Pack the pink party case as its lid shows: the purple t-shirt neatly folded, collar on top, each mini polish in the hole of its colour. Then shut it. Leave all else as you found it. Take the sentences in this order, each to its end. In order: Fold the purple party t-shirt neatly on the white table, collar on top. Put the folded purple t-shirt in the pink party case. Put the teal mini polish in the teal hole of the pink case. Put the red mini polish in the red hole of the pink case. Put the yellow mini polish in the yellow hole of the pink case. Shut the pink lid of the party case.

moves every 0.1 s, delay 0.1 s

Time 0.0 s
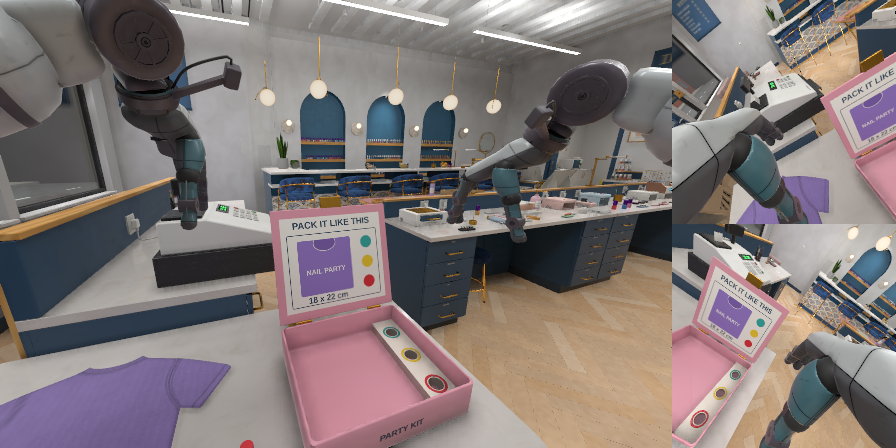C514 R573531377500600500461500592119t521486652i530630654m506630655e660511275 L438521358500600499538499407119t522514652i530370654m506370654e369506260 E477515

hold
E510508
E534527
E568553
E601578
E622595
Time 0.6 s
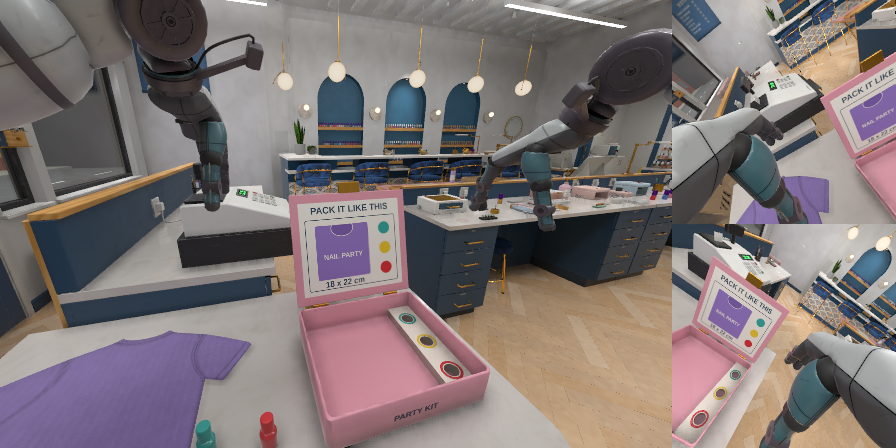C523 R602527359500600500481500598119t521486652i530630654m506630655e667508242 L466517369500600499518499402119t522514652i530370654m506370654e379503287 E489524

E625597
E610585
E577560
hold
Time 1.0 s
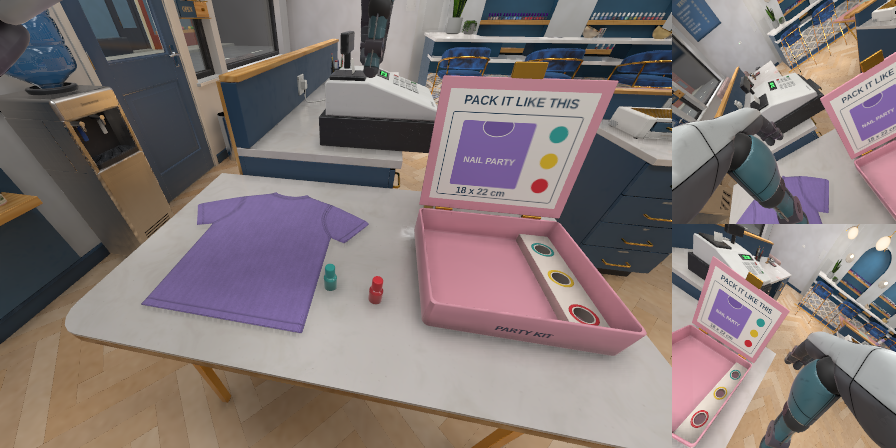C543 R648520307500600500524500597119t521486652i530630654m506630655e657501173 L528510372500600499475499403119t522514652i530370654m506370654e414496335 E514543

hold
hold
hold
hold
